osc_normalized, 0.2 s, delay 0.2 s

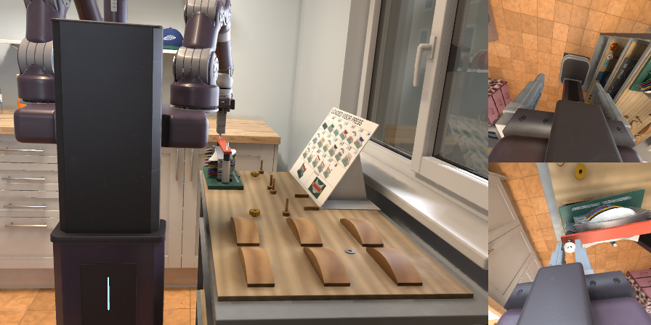R 486 -304 175, 0 0 -100, -100 -2 0, 22. L 393 130 289, 0 0 -100, 0 -100 0, 94. Base. Camera -1149 -147 455, 96 -15 -24, -14 -99 6

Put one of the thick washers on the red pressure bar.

[0.000, 0.004, -0.067, 0.000, 0.000, 0.000, 0.99, -0.002, 0.002, 0.000, 0.000, 0.000, 0.000, -1.00, 0.000, 0.000, 0.000]
